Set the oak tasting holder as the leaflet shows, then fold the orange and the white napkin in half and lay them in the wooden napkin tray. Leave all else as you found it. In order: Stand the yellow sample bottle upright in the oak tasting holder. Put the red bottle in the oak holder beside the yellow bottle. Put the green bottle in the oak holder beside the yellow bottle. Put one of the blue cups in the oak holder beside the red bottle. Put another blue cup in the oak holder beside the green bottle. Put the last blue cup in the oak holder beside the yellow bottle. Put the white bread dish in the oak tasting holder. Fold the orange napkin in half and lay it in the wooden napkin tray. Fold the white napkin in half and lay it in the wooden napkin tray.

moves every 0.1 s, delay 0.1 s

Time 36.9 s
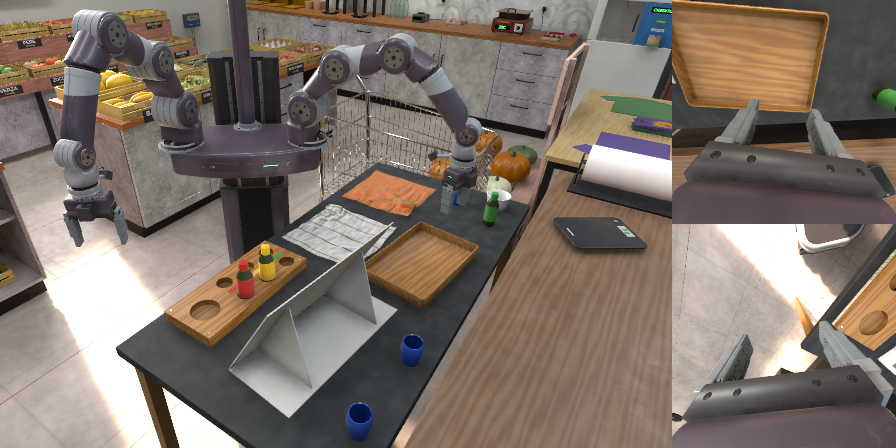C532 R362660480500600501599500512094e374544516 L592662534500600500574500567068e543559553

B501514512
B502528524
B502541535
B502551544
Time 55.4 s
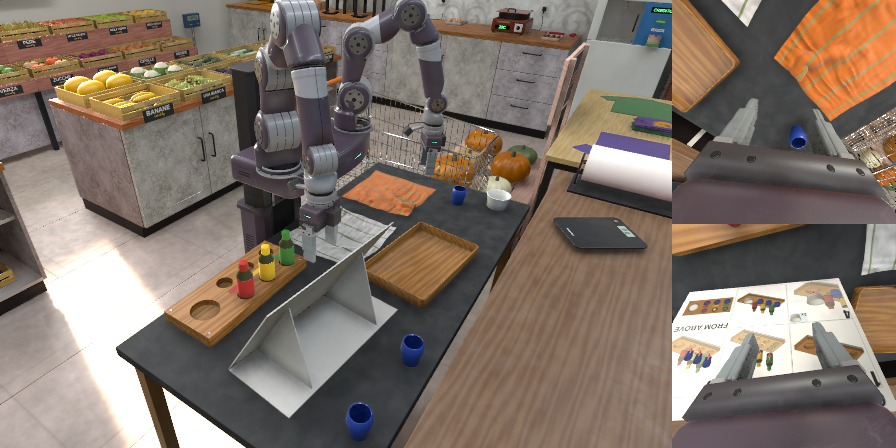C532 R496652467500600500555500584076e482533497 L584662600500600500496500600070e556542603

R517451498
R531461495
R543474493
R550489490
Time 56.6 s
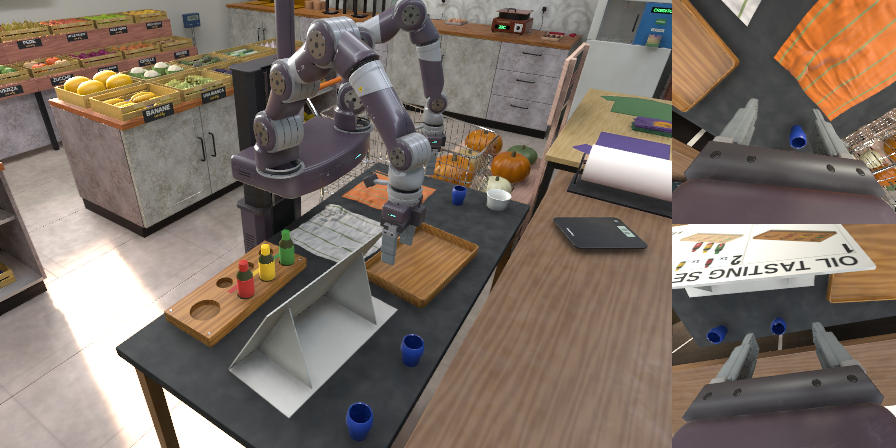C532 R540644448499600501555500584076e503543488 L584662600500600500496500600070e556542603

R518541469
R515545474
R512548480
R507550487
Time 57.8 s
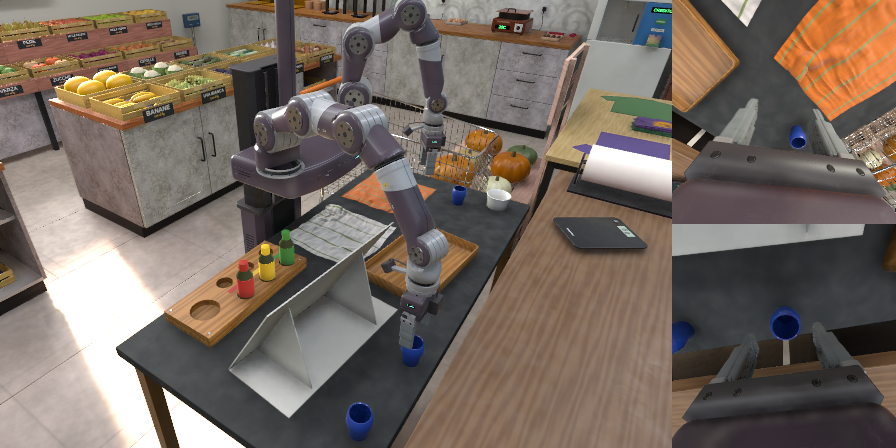C532 R550684431500600500555500584076e517579470 L584662600500600500496500600070e556541603

R500515503
R500523502
R500528501
R500524501
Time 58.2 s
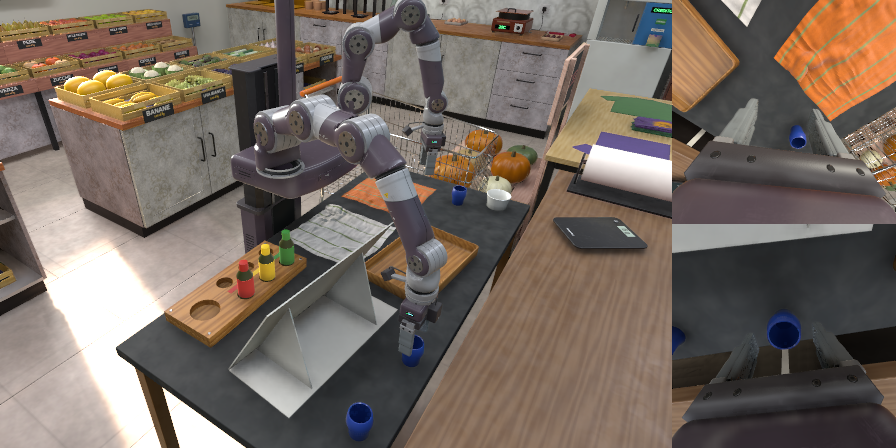C532 R550692432500600500555500584076e518584469 L584662600500600500496500600070e556541603

R499517501
R498508501
hold
hold
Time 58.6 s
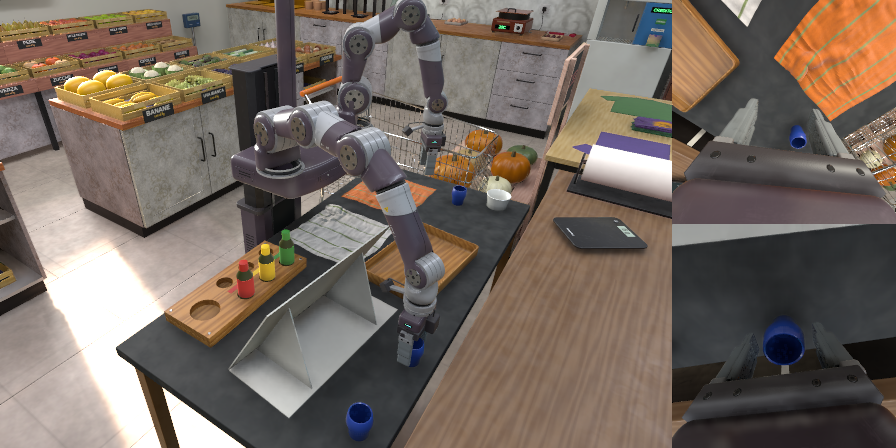C532 R550699432500600500555500584076e519591468 L584662600500600500496500600070e556541603

R500499500500500499460
R500499500500500499460
R499499501500500500460
R499499501500500500490
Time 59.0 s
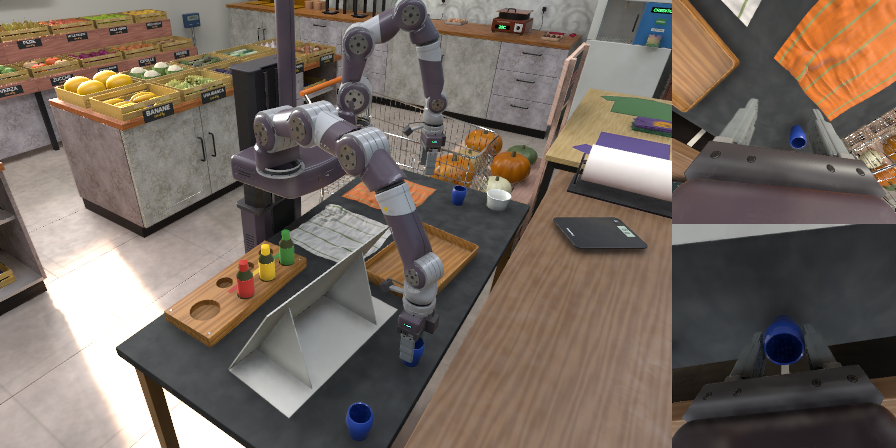C532 R550699432500600500555500584053e518590468 L584662600500600500496500600070e556541603

R499499501500500500490
R499499501500500500490
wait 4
R499489500 L506503504500503500500
R499477501 L514507508500507500506
R496463502 L524512513500511500500
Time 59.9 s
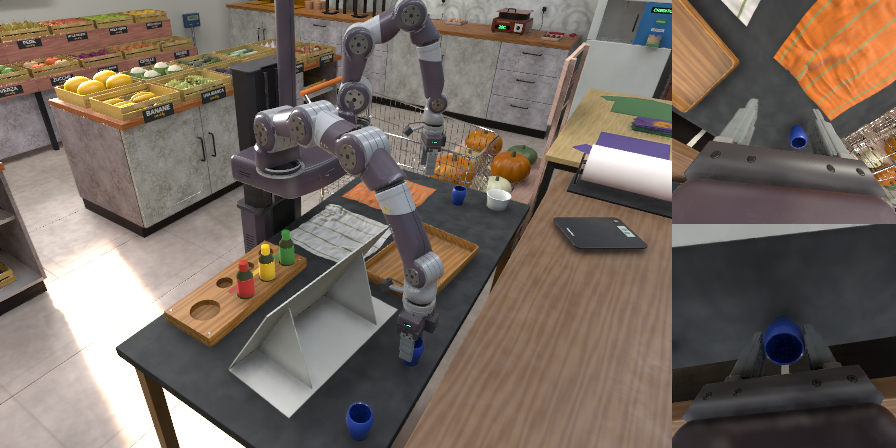C532 R550697432500600500555500584053e518589468 L585663600500600500498500600070e557542603

R490454504499501500500 L531517517500514500500
R485448506499501499500 L535519520500517499500
R481447507499500499500 L537520521499518499500
R479447508499500500500 L538520521500518499500
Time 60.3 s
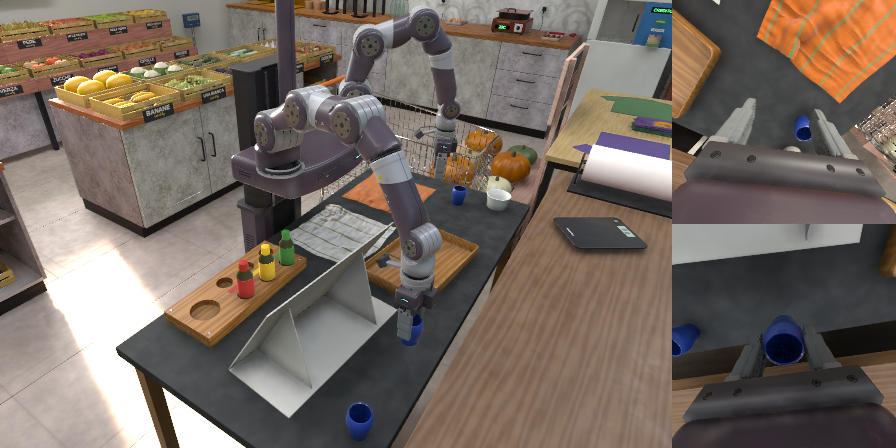C532 R546679433502600498556501583053e514572472 L598670607499600500518500598076e567550607

R479447507499501500500 L538520520500518499500
R479447507499501499500 L537519519500517499500
R479447507499500499500 L533517518500516499500
R478447508499500500500 L525513514501512499500
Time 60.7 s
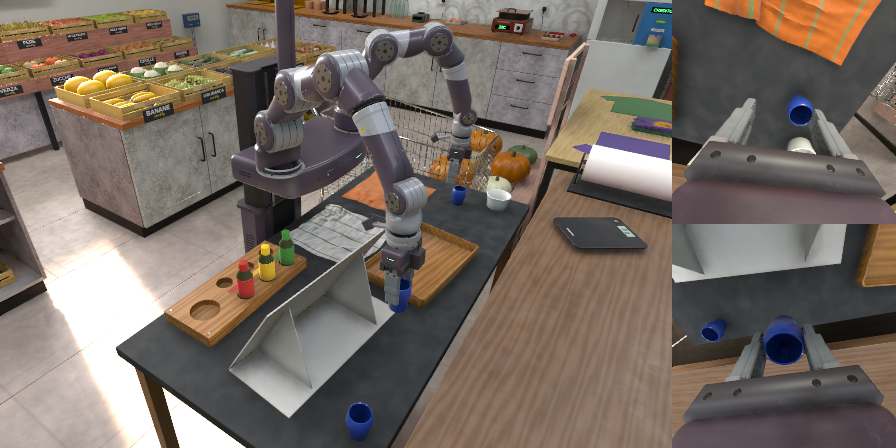C532 R538657436503600496556502583053e504552479 L614679615499600499543501590076e579562612

R476448508498500500500 L517508509501508499500
R472451510498500499500 L508503505500505499500
R467456513498500499500
R461467517497499499500
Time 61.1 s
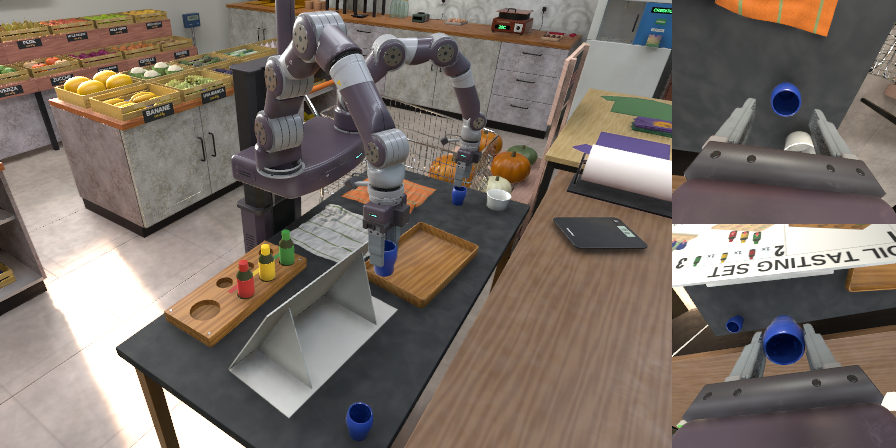C532 R528635440505600492556504583053e493537491 L622683619499600500555501583076e584568615

R454478520496497500500
R450491521497497501500 L500499500
R448502521498497503500
R447510520498497505500
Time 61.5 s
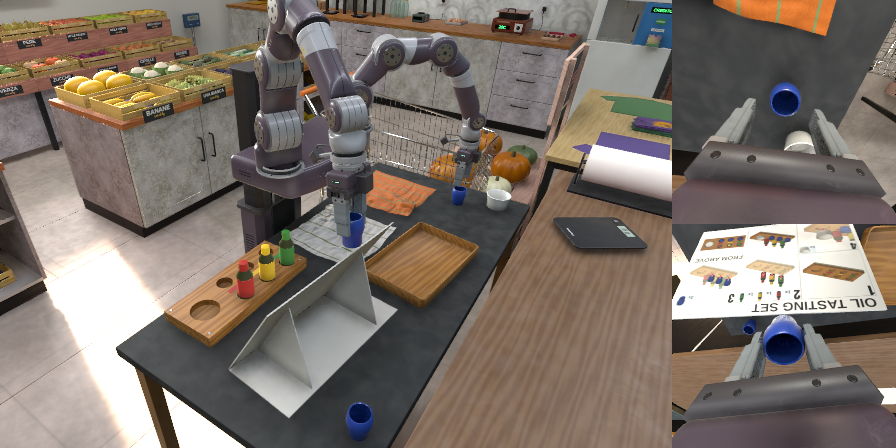C532 R510625448507599487553507584053e479528505 L622683620499600500555501583076e584568615

R448514520498496505500
R448516520499496506500
R447517519499496506500
R447518519498497506500e491499508
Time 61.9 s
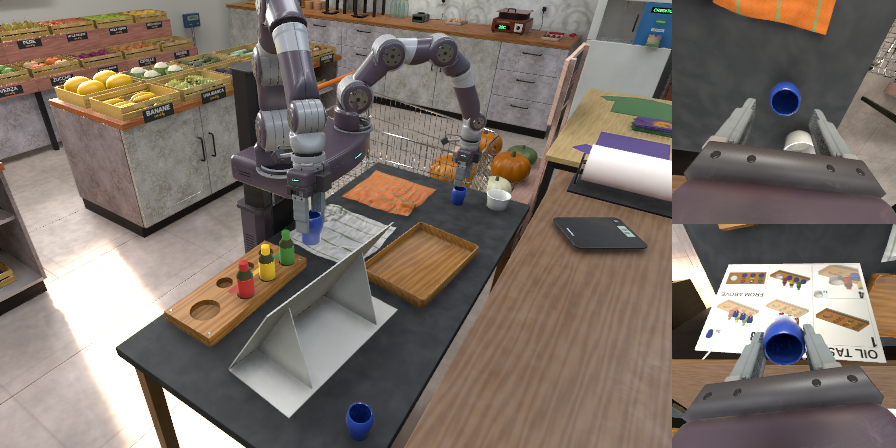C532 R488631457502599485548513587053e472526513 L623683619499600500555501583076e584569615

R447518519498497506500e492499506
R448517519498496506500e492501504
R447517520499496506500e491503501
R447517519499497507500e490504496
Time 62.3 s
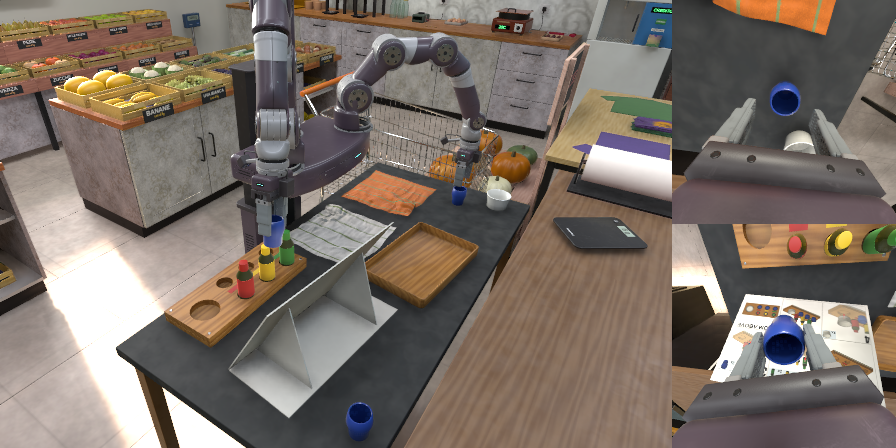C532 R467639465496598482542518589053e468526516 L622683619499600500555501583076e584568615

R448519519499497506500
R451523521500498504500
R455528522502501503500 L499499499
R462534523504504501500
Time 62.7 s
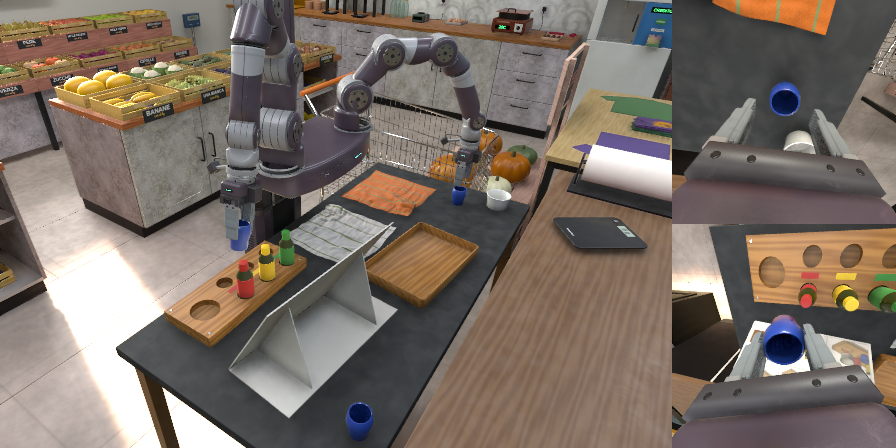C532 R446648473491598480536522590053e461528510 L623683620499600500555501583076e584568615

R469540523506506498500
R477545523508508496500
R483548522510510494500
R487548520509510494500
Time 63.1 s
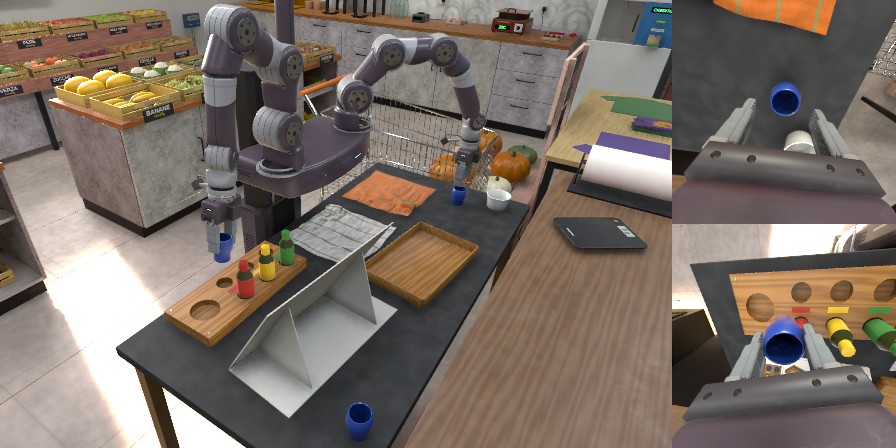C532 R434666483493599489544513589053e447541502 L622683619500600500555501583076e584568615

R489545517507508495500
R493535511504505497500
R498524505502502499500
R500512501
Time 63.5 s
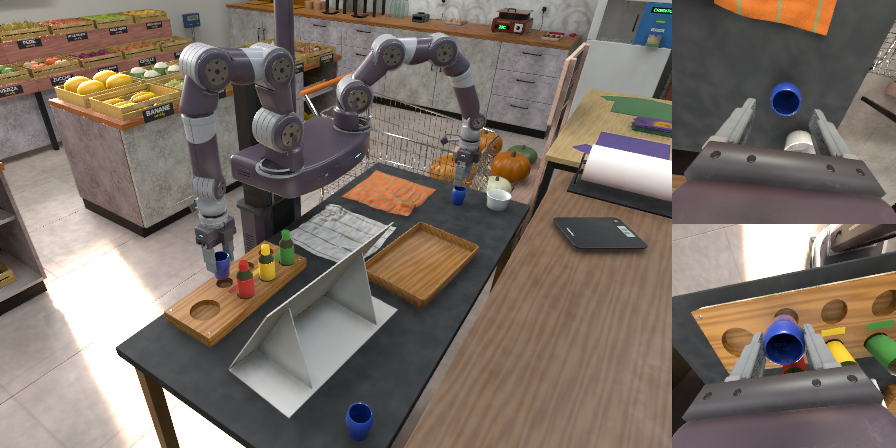C532 R430685490501600499555500584053e435558496 L622683619500600500555501583076e584568615

hold
hold
hold
R501501500
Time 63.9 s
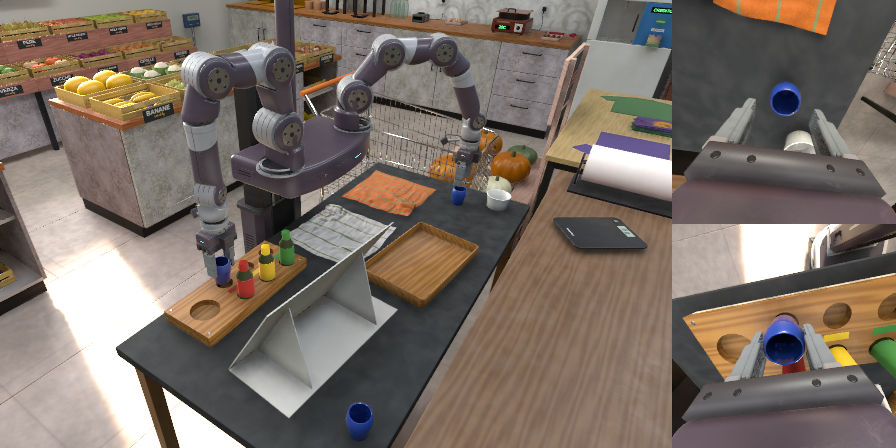C532 R430688490500600500555500584053e435561496 L622683619500600500555501583076e584568615

R503502500
R503505500
R501509501
R500511501
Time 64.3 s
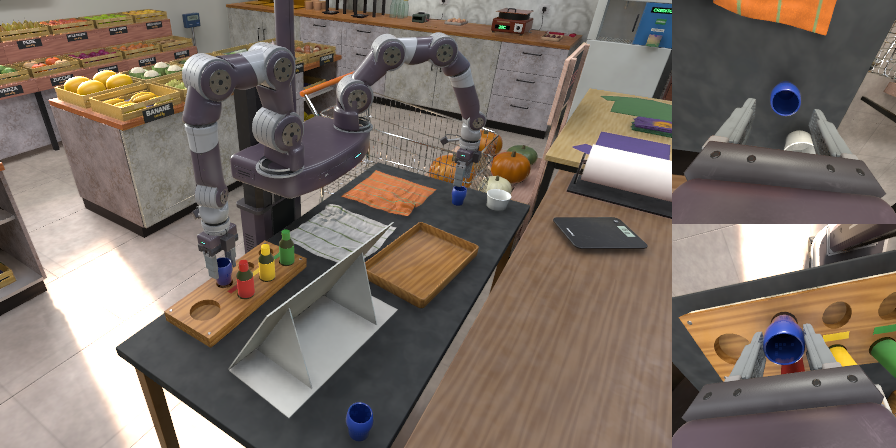C532 R431689490500600500555500584053e436563496 L622683619500600500555501583076e584568615

R499511500
R499510499
R500509500
R500505500
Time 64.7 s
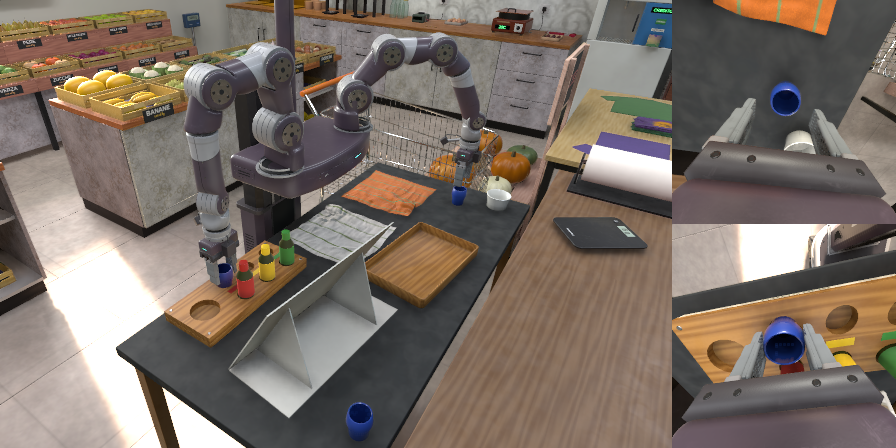C532 R431694490501600500555500584053e436568496 L622683619500600500555501583076e584568615

hold
hold
hold
L499507501
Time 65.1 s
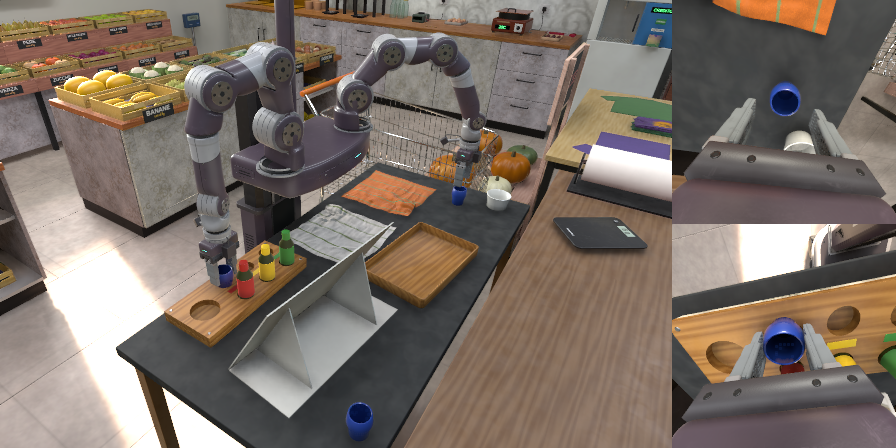C532 R431695490500600500555500584053e436568496 L622683619500600500555501583076e584568615

R500502500500500500516 L500515502501500499500
L500523502
R500501500 L499527500
R500498500 L499524500
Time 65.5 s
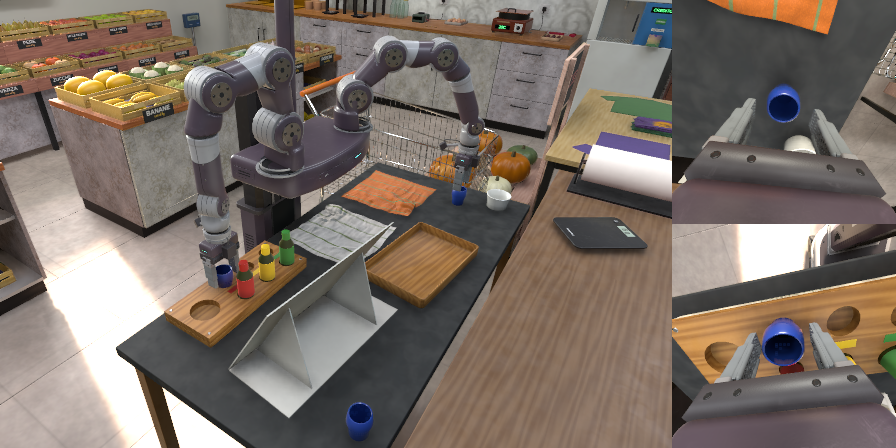C532 R431695491501600500555500584069e436569496 L622689620500600500555500583076e586573615

R500496500 L500517500500500500460
R499491500 L500508500500500500460
R499484500 L499502500500500500460
R499476500 L499500500500500499490
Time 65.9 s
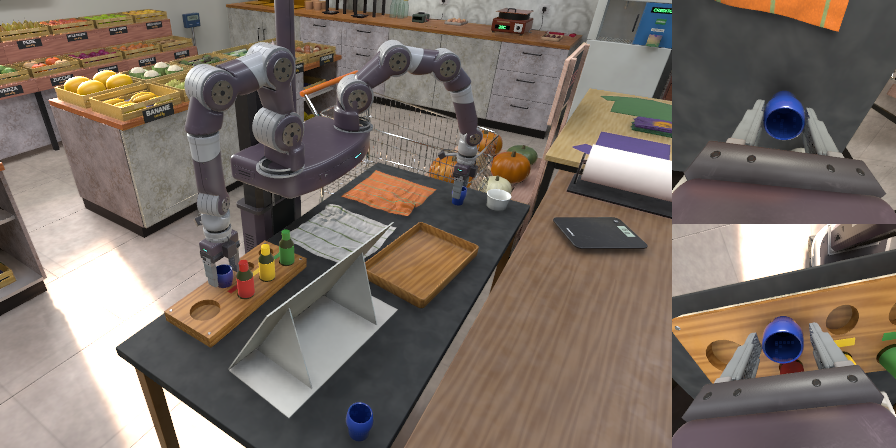C532 R431694491500600500555500584069e436567496 L622697620500600500555500583053e588580615

R500471500 L499500500500500500490
R500474501 L499500500500500500490
R500482501
R500491500
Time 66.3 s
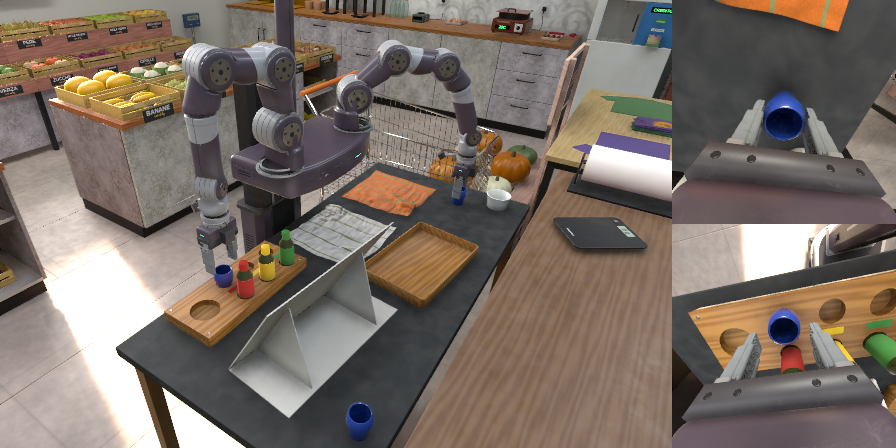C532 R431683490500600500555500584069e436556496 L622697620500600501555499583053e588580615

hold
hold
hold
R500490501 L499490500
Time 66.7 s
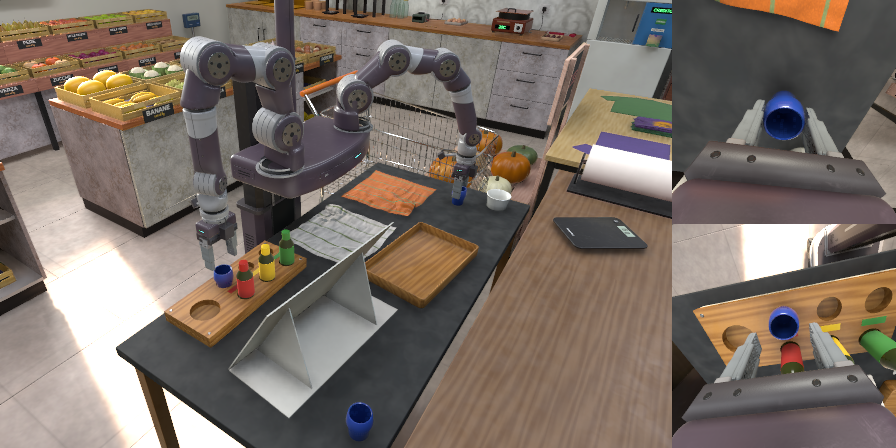C532 R431680490500600500555500584069e436554496 L622697620501600501555499583053e588580615

R503479500 L497480498
R515475495 L489474488
R530475491 L477474477
R543480487 L468479468
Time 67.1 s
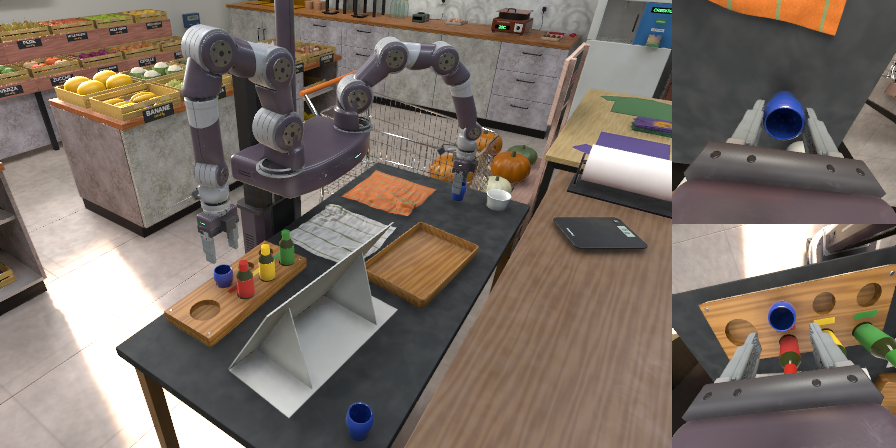C532 R433673490500600500555500584069e439547496 L620690618501600501555499583053e585573614

R550487486 L463487463
R554491486 L461490461
R554491486 L461491461
R553491486 L460491461
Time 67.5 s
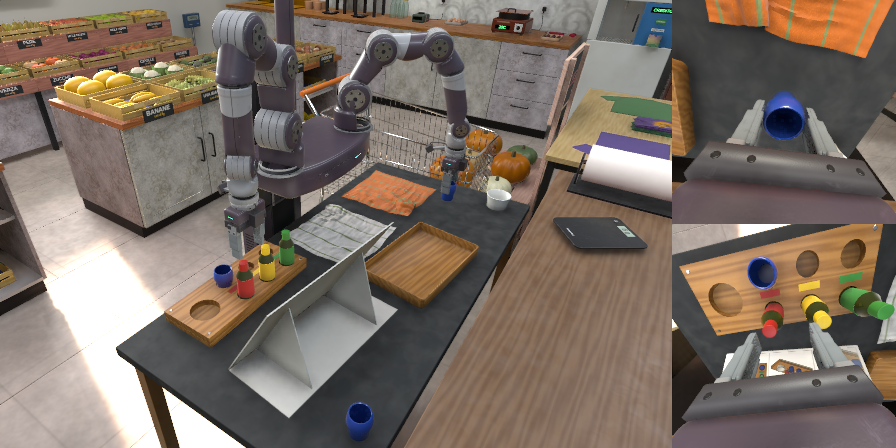C532 R453666484499600500555500583069e457540494 L605684603501600501555499583053e578562604

R553492487 L461491461
R552494488 L461490461
R553495489 L460491462
R554493490500500498500 L460491462
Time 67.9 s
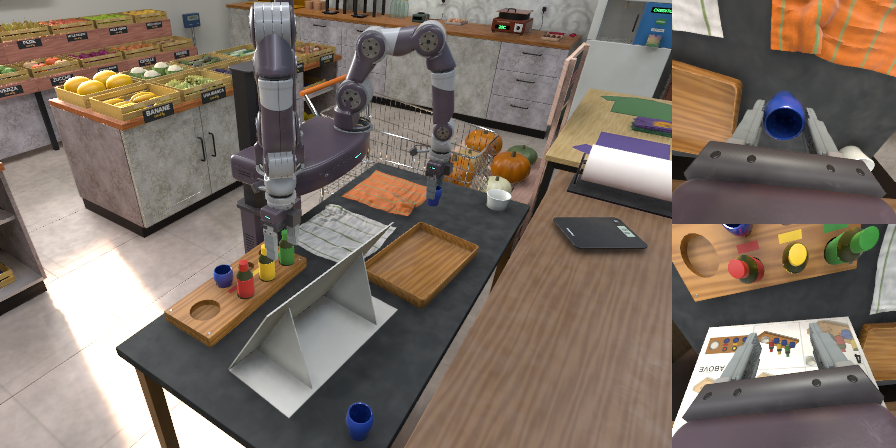C532 R475661477499600500555501583069e474536491 L589680586501600501555499583053e569556591

R550490489 L461491461
R538491491 L460491462
R526494494 L460491462
R513497497 L462491463500500500500e468494477
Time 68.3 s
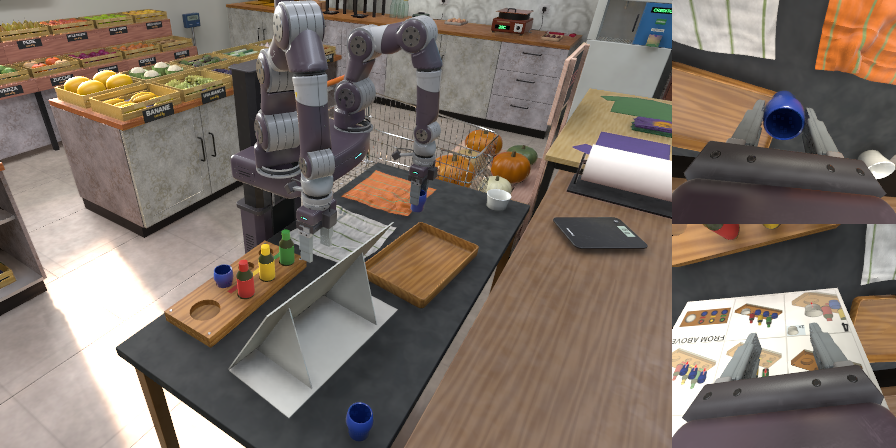C532 R495658472499600500555501583069e485535493 L572676570501600501555499583053e558552579

Re502499498 L464491465e469495482
R501499501 L472493473e476497488
L481496482e486498492
L490498491e493499496
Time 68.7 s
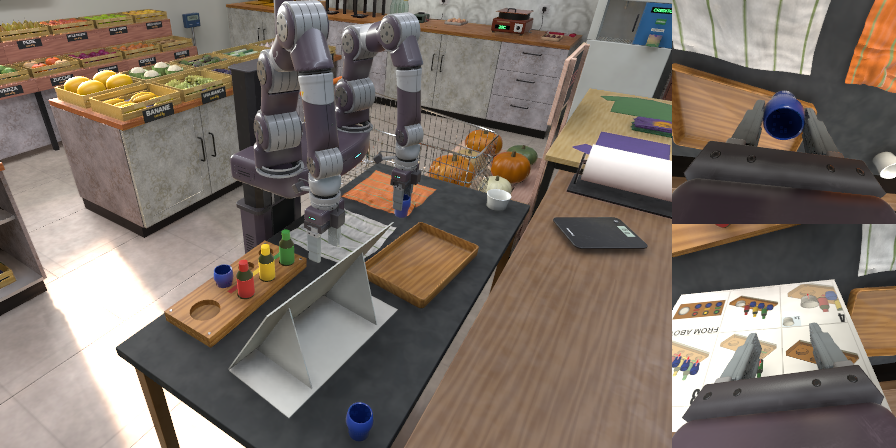C532 R498657471500600500555500583069e487535493 L557673555502600501555498583053e545549571

Le498499498
hold
hold
L500499500
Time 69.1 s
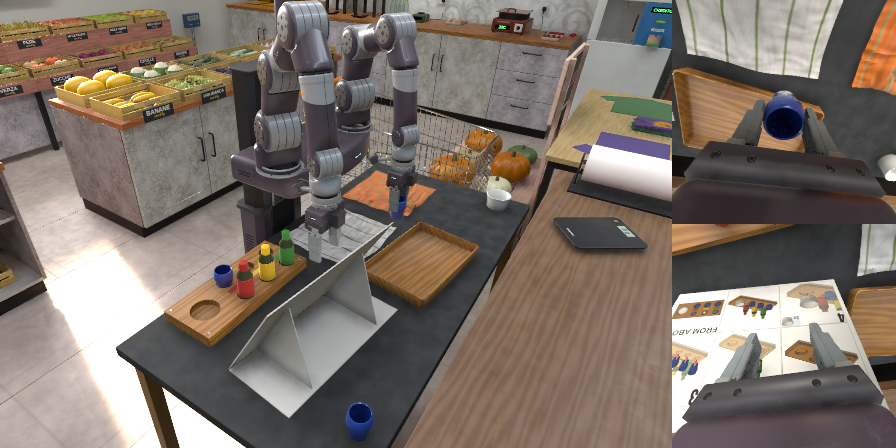C532 R499658471500600500555500583069e487535493 L555673553501600501555499583053e543549570

B497497500
B491491500
B484483500
B478477500
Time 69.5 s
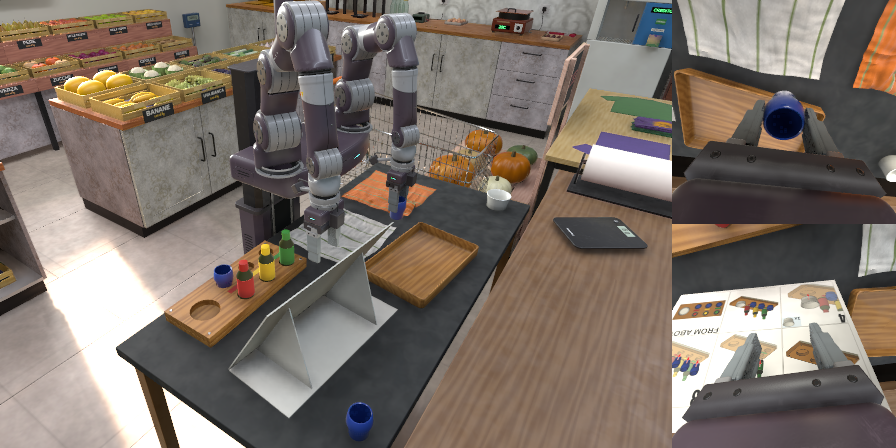C532 R498658471500600500555500583069e484535492 L553673553500600500555500583053e541549570

B472471500
B467466500
B462461500
B459457500
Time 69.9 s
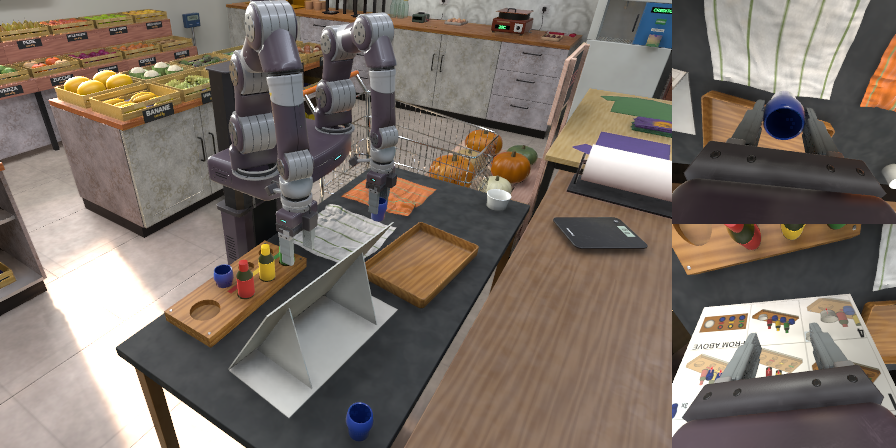C532 R480657467500600500555500583069e468535489 L536673549501600500555499583053e524549566

B456454501
B453452501
R499499500 B451450500
B452450500
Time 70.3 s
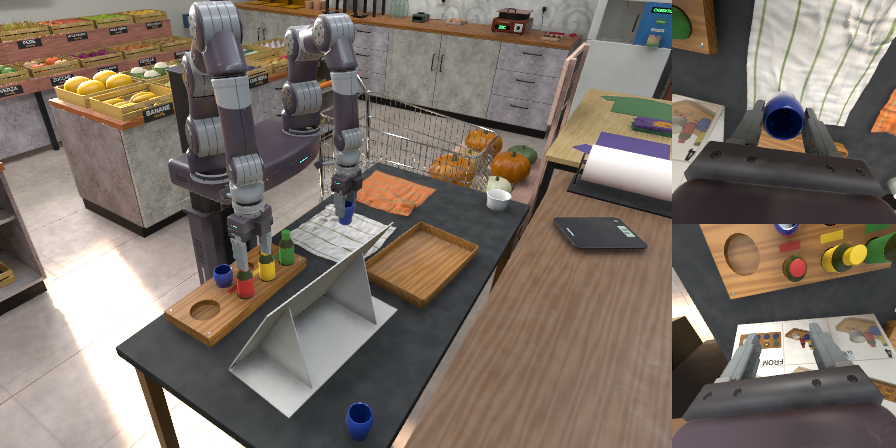C532 R454658461500600500555500584069e442535483 L510673543501600500555499584053e498549560

B452450500
B454452500
B456454500
B459457500
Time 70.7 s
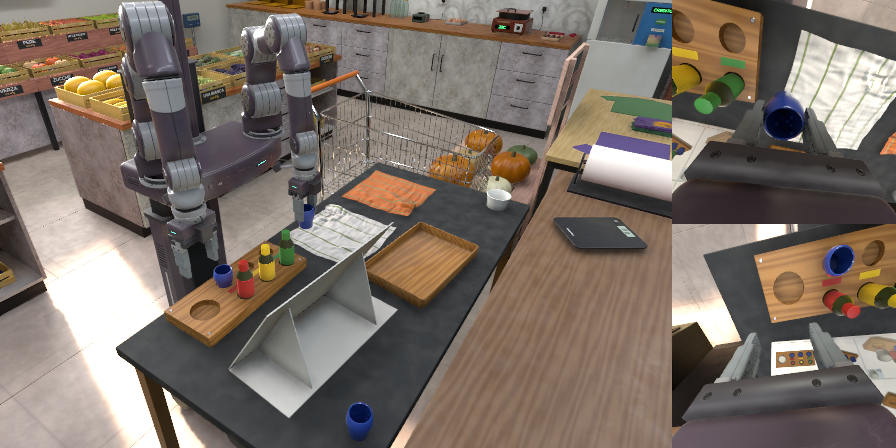C532 R424657454500600500555500583069e412535476 L480673536501600501555499584053e469549553

B463462500
B468467500
B473472500
B478477500
